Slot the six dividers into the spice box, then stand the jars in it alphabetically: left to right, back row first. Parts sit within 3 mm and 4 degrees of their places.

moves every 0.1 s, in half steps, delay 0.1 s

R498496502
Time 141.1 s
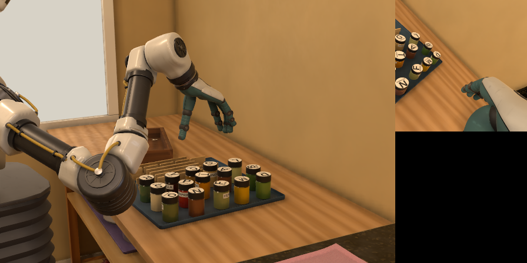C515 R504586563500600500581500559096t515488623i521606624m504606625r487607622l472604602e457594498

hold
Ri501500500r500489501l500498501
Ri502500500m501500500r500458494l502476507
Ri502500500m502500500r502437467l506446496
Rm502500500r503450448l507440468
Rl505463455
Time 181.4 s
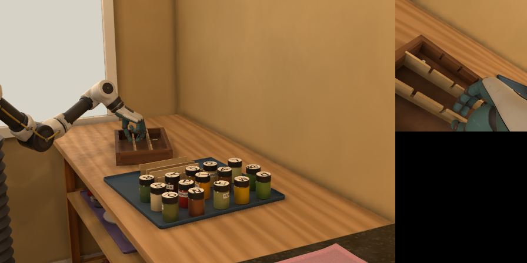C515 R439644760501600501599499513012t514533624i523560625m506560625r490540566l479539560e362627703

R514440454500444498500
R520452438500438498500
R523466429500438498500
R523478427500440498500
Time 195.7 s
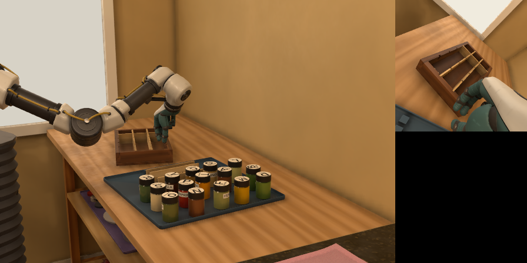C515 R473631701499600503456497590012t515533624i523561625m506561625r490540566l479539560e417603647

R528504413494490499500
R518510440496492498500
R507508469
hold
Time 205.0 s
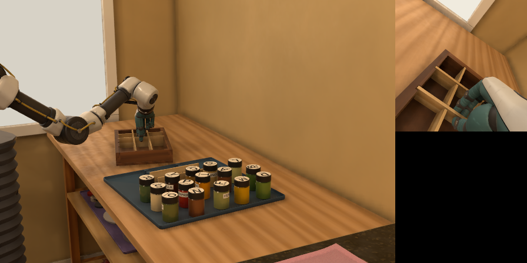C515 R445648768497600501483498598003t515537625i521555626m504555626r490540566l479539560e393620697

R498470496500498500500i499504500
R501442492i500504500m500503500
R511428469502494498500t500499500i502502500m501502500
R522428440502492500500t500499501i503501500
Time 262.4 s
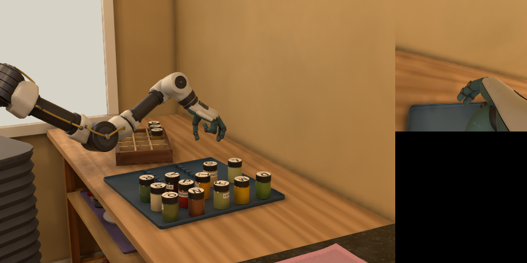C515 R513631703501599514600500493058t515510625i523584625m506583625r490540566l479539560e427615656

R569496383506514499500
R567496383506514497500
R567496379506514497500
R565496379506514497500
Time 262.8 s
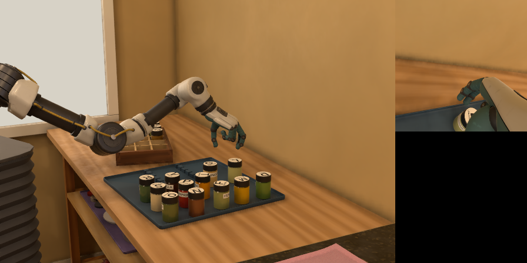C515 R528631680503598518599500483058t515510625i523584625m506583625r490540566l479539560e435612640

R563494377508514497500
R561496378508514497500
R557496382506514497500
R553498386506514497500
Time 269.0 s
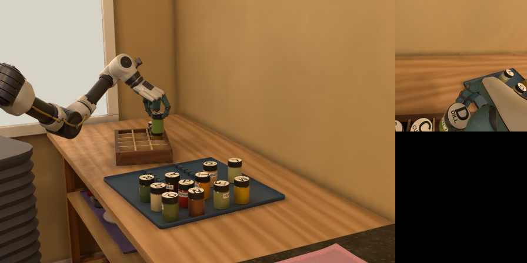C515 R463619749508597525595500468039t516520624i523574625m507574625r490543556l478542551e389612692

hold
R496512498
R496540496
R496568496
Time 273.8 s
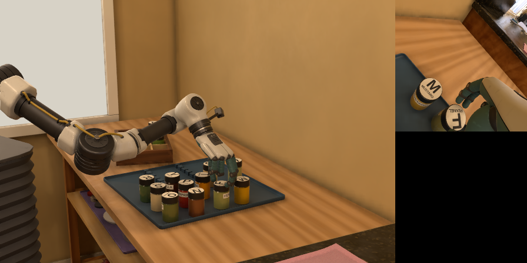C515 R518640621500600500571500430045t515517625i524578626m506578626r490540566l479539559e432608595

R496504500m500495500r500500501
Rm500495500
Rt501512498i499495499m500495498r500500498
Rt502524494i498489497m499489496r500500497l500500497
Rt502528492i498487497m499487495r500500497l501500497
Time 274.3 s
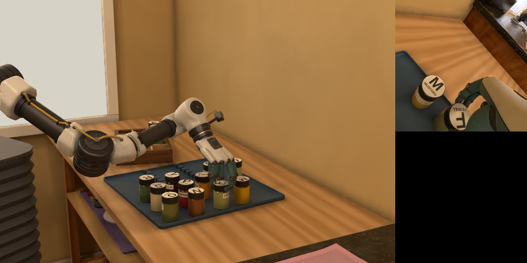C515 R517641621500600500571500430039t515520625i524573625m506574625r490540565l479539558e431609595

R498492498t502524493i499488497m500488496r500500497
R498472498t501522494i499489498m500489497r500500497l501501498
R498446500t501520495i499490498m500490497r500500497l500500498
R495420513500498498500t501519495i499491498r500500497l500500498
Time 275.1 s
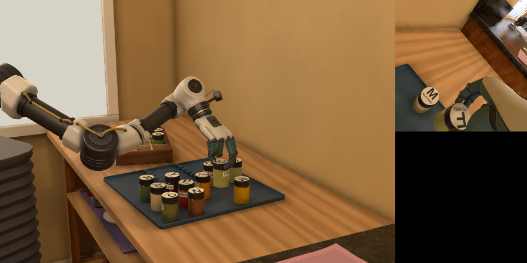C515 R517623629500600500573500432039t515520624i524573625m506574625r490540558l479540553e436609610

R484470628500494500500t501516497
R478482633500492500500t501515497i499493499m500492498r500501499l500501499
R474488631500492500500t501514497m500493498
R468492628500494500500t501513497r499502499
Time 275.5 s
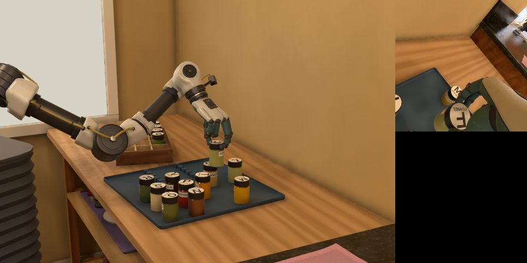C515 R514618655500600500577500436039t515520624i524574626m506574625r490541557l478542551e434612641

R462494626500494498500i499494498
R454496627500492498500
R447496624500492500500t501517497i499492499m500492498
R441496618500494500500t502521495i499490498m500490497
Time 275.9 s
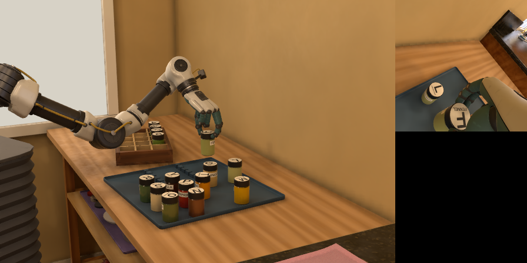C515 R506618681500600500580500440039t515520624i524573625m506574625r490543556l478542551e426611662

R433496615500494500500t502523494i499489498m500489497
R424496612500492500500t502524494i499487497m500487496
R420496608500492500500t501523495i499488498
R414498605502492500500t501522495m500488497
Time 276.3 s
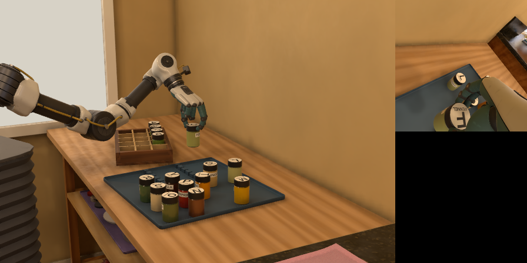C515 R493618705500600499583500444038t515520624i524573625m506574625r490543556l478542551e415609678

R411496601502494500500t501520495i498490498m500489497
R409496595500494500500t502518496i498491498m500491498
R410496589500494500500t502515497i499493498m500492498
R423502574500494500500t501514497
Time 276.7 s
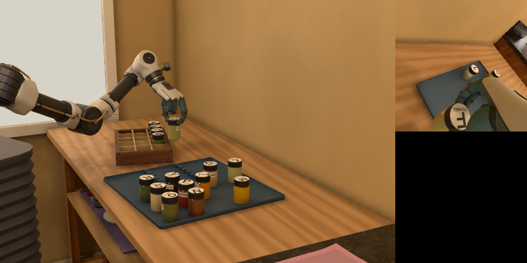C515 R473618727500600500585499448038t515520624i524573625m506574625r490543556l478542551e402607689

R441504556i499493499m500493498
R467504531500498500500t501515497m500492498
Rt501519496i499491498m500491497
Rm500490497
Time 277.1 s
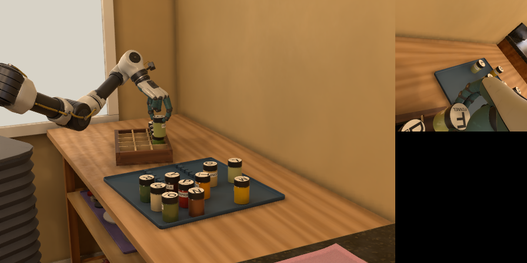C515 R465619735501600499586499449039t515520624i524573625m506574625r490543556l478542551e396606693

hold
Rt502519496
R496508498
R496538498
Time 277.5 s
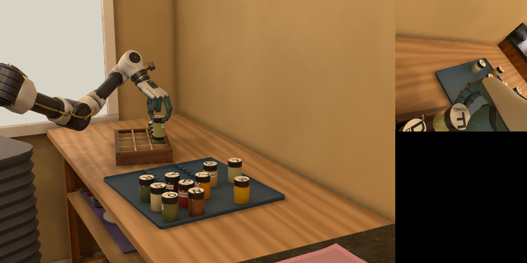C515 R466619735500600500586499449038t515520624i524573625m506574625r490543556l478542551e396606693

R496566496
R498582496
R498574498
R498556500
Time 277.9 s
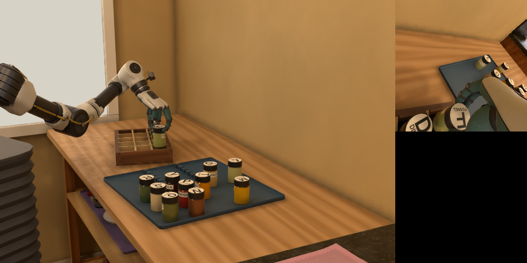C515 R465633734500600500586499449038t515520624i524573625m506574625r490543556l478542551e394613689

R498530500
R496512498
hold
hold
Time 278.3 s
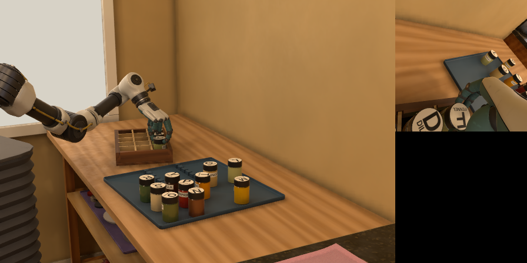C515 R465640734501600500586499449038t515520624i524573625m506573625r490543556l478542551e393615688

Rt502520495i498490498
Rt501517497i498492499m500492498
R498500500500498500500t500506499i499497499m500497499
Rt500499500i500501500m500501500
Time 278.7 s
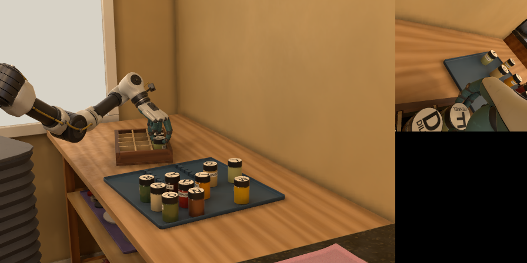C515 R466640735501600500587499450040t515519624i524573625m506574625r490543556l478542551e393615688

R496498498500498502500t500497500i501503500m500503500
R496494498t500495500i501505500m500505500
R498476496500496500500t500491500i500509500m500509500r500498503l500500502
R499454492500490498500t500493500m500507500r500498506l501498505
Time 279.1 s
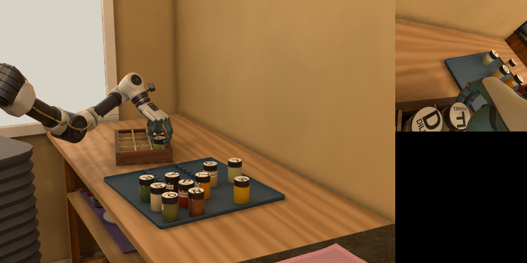C515 R465639734500600500587500451051t515514624i525579625m506580625r490542557l478542551e394615688

R499448468500480500500t500496500i499504500m500504500r500498506l500499503
R500460440500468500500r500500502l501498505
R506478411500458500500r500500502
R510490393500450500500r500500502l501499504
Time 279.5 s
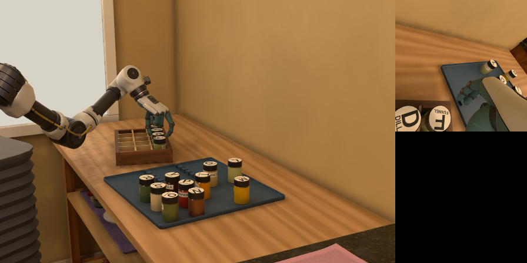C515 R466631724500600500595500470059t515510624i524583625m506584625r490540562l479539557e393622682

R517496382500444500500t500501500r500499503l500500502
R525496379500440500500r500500502
R532494390500442498500r500500502
R535494406500448498500
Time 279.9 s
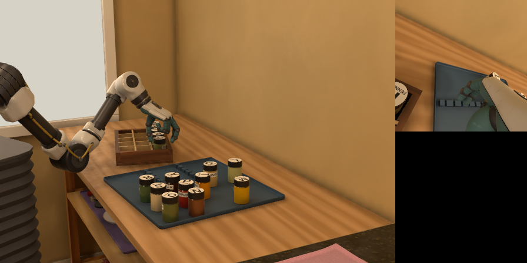C515 R471631700500600500600500509058t515510624i524583625m506584625r490540565l478539559e402635658

R537494422500452500500
R540494432500456500500
R544496438500458500500
R549496443500460500500
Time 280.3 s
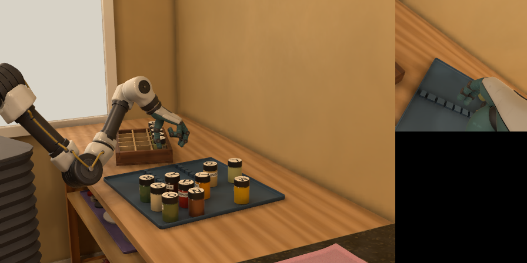C515 R480631686501600500592500540058t515510624i524583625m506584625r490540566l478539559e418632626

R555496445500458500500
R565496446500456502500
R573496447502456502500
R581496448502456502500
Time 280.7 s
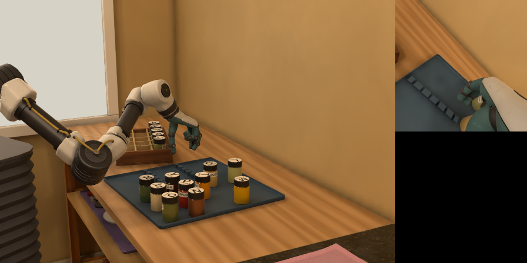C515 R493631674500600499575501566058t515510624i524583625m506584625r490540566l478539559e431612598

R582496452504458500500
R575498461504462500500
R557506470502468498500
R536516480502474498500
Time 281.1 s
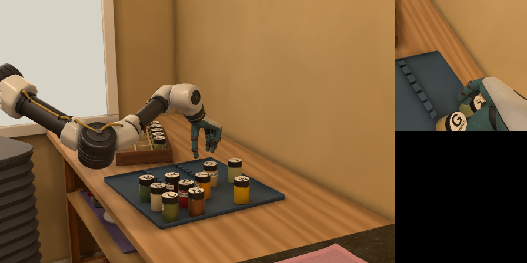C515 R508632666500600500555500584058t515510624i524583625m506584625r490540566l478539559e435603597

R517514490500486498500
R504504496500494500500
hold
hold
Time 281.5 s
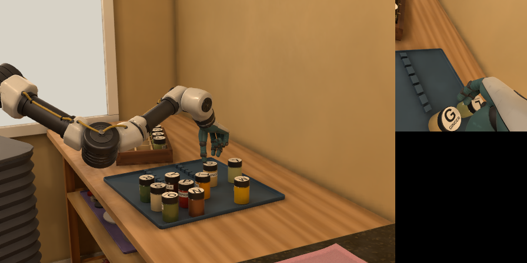C515 R510634665500600500549500587058t515510624i524583625m506584625r490540566l478539559e436604599

hold
R498520500t500509500i500491500m500492500
R496540502t500505500i500498500m500498500
R496540500t501515499i499493500m500493499r500500498l501500499
R496522500t500504500i500495500m500495500r500500501l501500500
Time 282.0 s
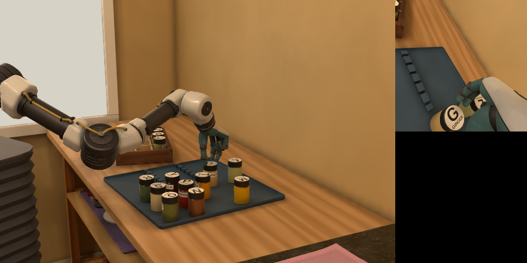C515 R510639665500600500549500587048t515516624i524579625m506580625r490540566l478539559e434607599

Rt500498500i500495500r500500501
Rt500506499m500498500r500500501
Rt502522495i499493499m500493498r500500497l500500498
R498498498t503535490i499487497m500488496
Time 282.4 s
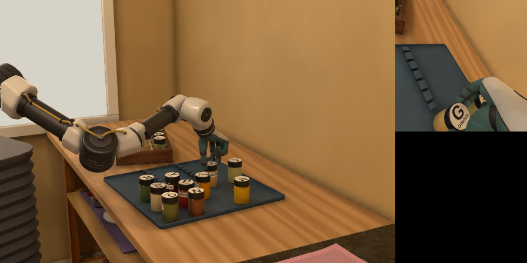C515 R510641665500600500549500587041t515519624i524575625m506576625r490540566l479539559e434607600

Rt503534489i499485496m500486495r500500497l501500497
R498494500t503534489i498482496m500483495r500500497
R496474502t503532489r500500497l501500498
R495448507t503530490i498484497m499485496r500500497l500500498
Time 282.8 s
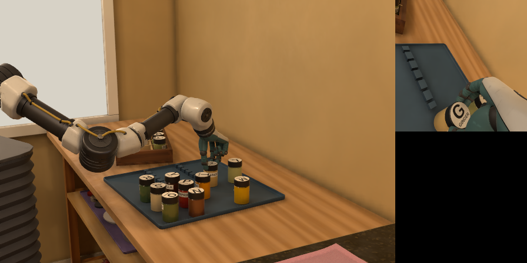C515 R510641665500600500549500587038t515522624i524575625m507575625r490540562l479539556e434607600

R489420527t503527492i499486497m499487496r500500497l500500498
R479410552t502523494i499488498m500488497l500500498
R468418585500498500500t502520495i499489498m500490497r500501497l500501498
R462436606t502518496i499490499m500491498l500501498
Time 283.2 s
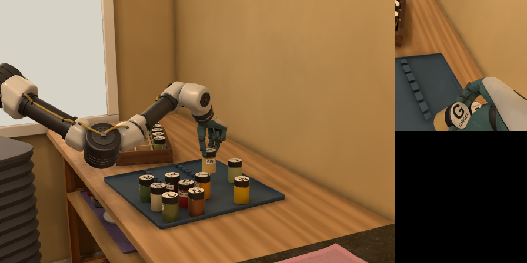C515 R508627672500600500549500587038t515522624i524575625m506576625r490540559l479540553e437607610

R455454621t502516497i499491499m500492498
R449468623t501515497i499492499r500501499l500501499
R445480620500498498500
R441486620m500493498r500502499l500501499
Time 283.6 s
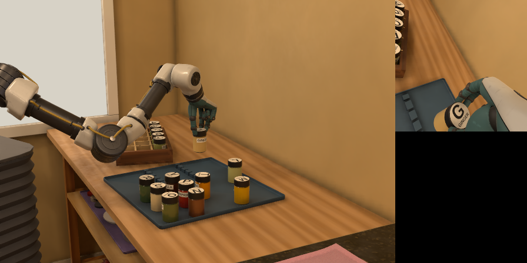C515 R499619696500600500548500588039t515521624i524575626m506576625r490541557l478541551e434614638

R437490617
R431494615t502517496m500492498
R424496612500498500500
R422496610
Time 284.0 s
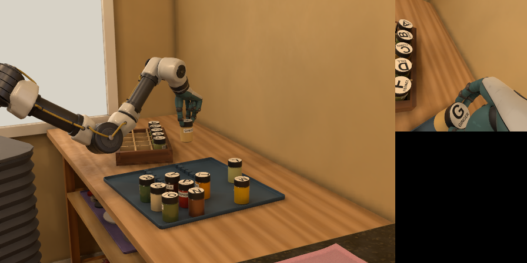C515 R487618720500600500547500588039t516521624i524575626m507576625r490542556l478542551e423616662

R420494606t502518496i498491498m499491498r499501500
R414496605t502519495i498490498
R411496601
R413496595500498500500t501521495m500490497
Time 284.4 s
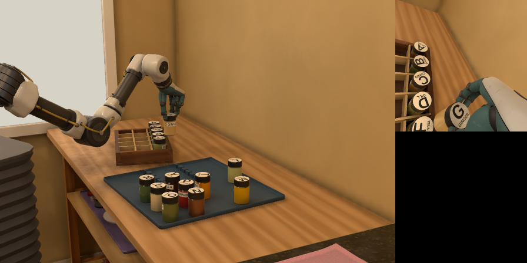C515 R470618741500600500547500588039t516521624i523575625m506575625r490543556l478542551e409614680

R427496577i499489498
R443494558t501522495
R469496531
R487496511
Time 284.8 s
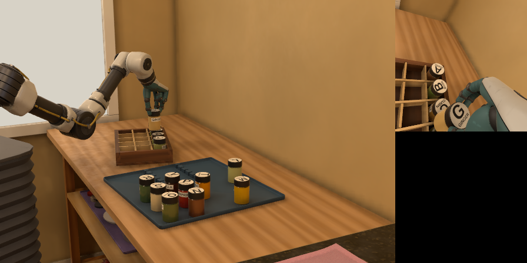C515 R457618757500600500546500589039t516521624i523575625m506575625r490543556l478542551e399611688

Rt501521495
hold
Rt501519495i499490498m500491497
B502503500
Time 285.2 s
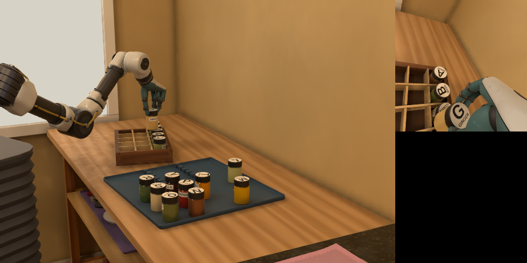C515 R457618757500600500546500589039t516521624i523575625m506575625r490543556l478542551e399611688

B507513500
B514528500
Rt501522494i499490498m500490497 B521540499
Rt502523494i499489498 B525548499
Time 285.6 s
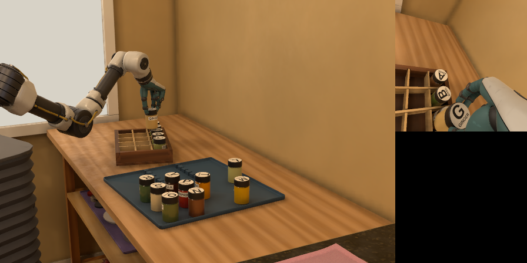C515 R454618763500600500546500589039t516521624i523575625m506575625r490543556l478542551e394611699

B527551499
B525548500
B521540500
B514527500
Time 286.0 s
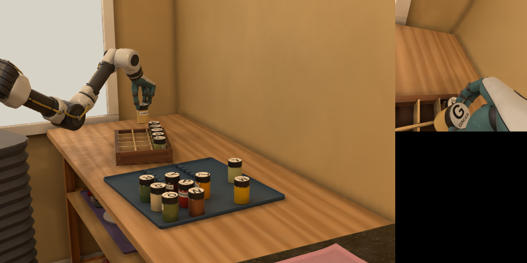C515 R443618786500600500546500589038t516521624i523575625m506575625r490543556l478542551e385611718

B507513500
hold
hold
hold
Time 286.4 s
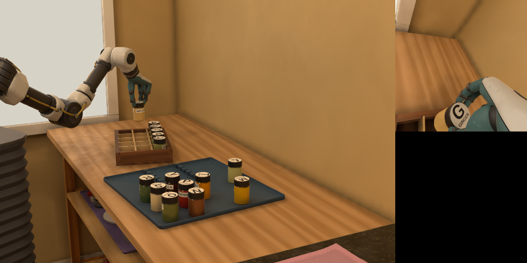C515 R441618790500600500546500589038t516521624i523575625m506575625r490543556l478542551e384612722

hold
hold
Rt501522494
hold
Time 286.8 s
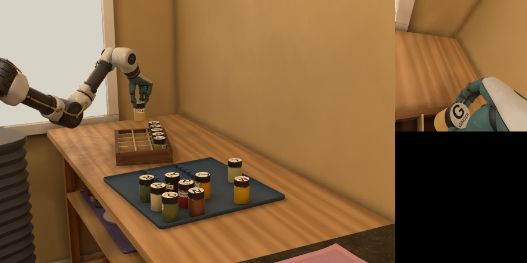C515 R441618791500600500546500589039t515521624i523575625m506575625r490543556l478542551e383611722

hold
hold
hold
R494526499
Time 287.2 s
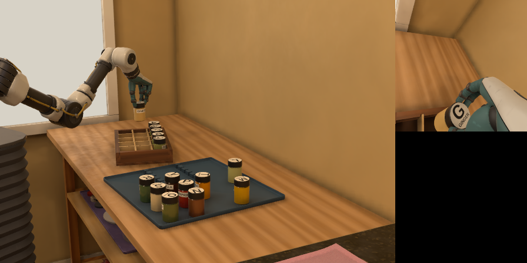C515 R441618790500600500546500589038t515521624i523575625m506575625r490543556l478542551e383611722

R492560497
R493586495
R498584496
R498568498
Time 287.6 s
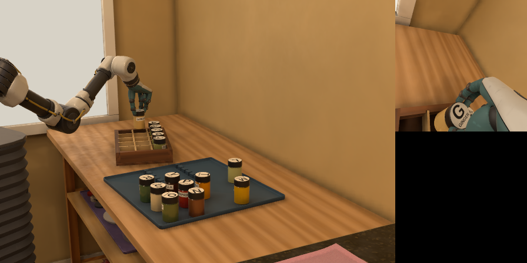C515 R441631790500600500546500589038t515521624i523575625m506575625r490543556l478542551e380619718

R496544498
R498518500
hold
hold
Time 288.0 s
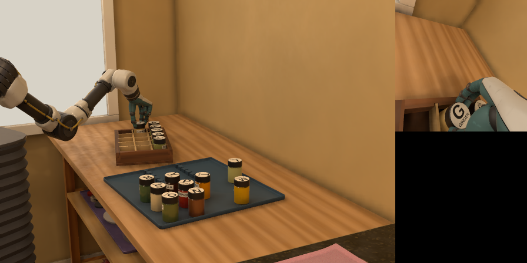C515 R441639790500600500546500589038t515521624i523575625m506575625r490543556l478542551e379621716

hold
R496498500500498500500t501511498i499494499m500495499
Rt500501500i500500501m500499500
Rt500498500i500502500m500502500
R498492498t500496500i500504500m500504500
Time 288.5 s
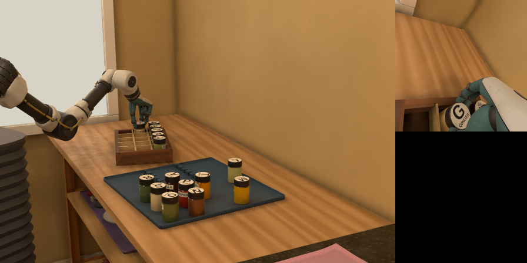C515 R441639790500600500545500589042t515519624i523576626m506577625r490543556l478542551e379621716

R500472496500502500500t500490500i500509499m500509500r500499502l500499501
R507450493500508500500m500508500r500500504l501498505
R532450477502518502500i500503500m500503500r500499504l500499504
R560464456502526504500t500498500l501498504
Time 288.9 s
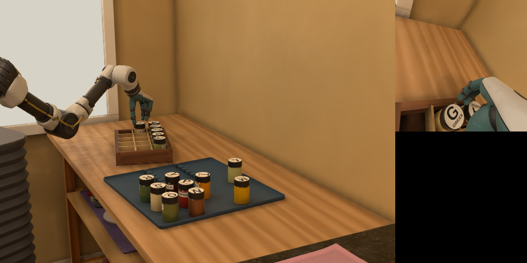C515 R445632787499600501552500585059t515510624i523584625m506584625r490542560l478540555e382619717

R588480435502536504500r500497504l501499504
R601490424502542504500r500498504l501499504
R605496418504544504500r500499504
R602496416506544503500
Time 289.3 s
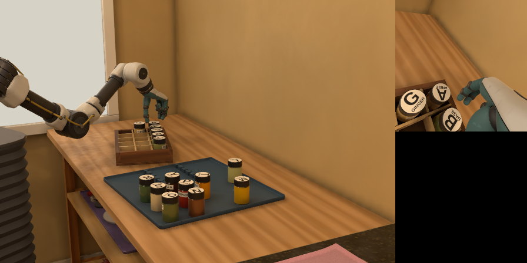C515 R463631774496600503572500570058t514510624i523583625m506584625r490540564l479539559e394618709

R600496414506544503500r500500502
R600496410504546504500
R596496407504546504500
R591494403506546501500
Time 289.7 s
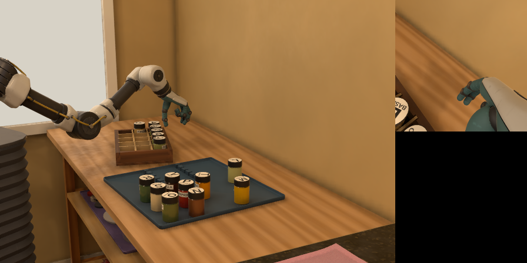C515 R484631756495600508590501544058t514510624i523583625m506584625r490540566l479539559e405616698

R587494399506546499500
R582496394506546499500
R578496390506546499500
R572496389506546499500
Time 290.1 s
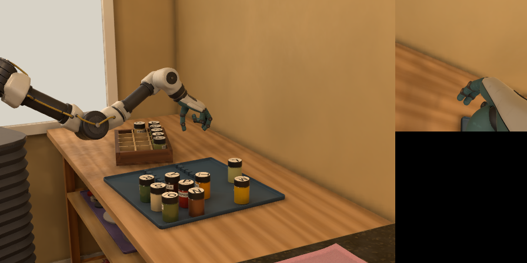C515 R501631735498599514599500513058t514510624i523583625m506584625r490540566l479539559e413614687

R567496383506546499500
R561496382506544499500
R557496380506544499500
R553494378506544497500
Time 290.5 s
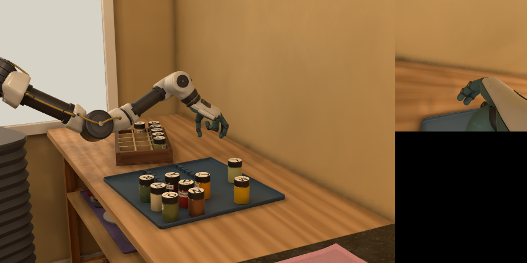C515 R515630712503598519598500482058t514510624i523583625m506584625r490540566l479539559e419611675

R548496375506546497500
R544496375506544497500
R543496377506544497500
R539498384504542496500
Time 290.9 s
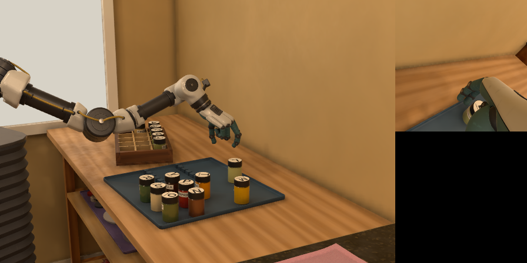C515 R525631686511597521588501452058t514510624i523583625m506584625r490540566l479539559e423607665

R527508409502534496500
R514518440502524498500
R505514471
R499502490500504498500
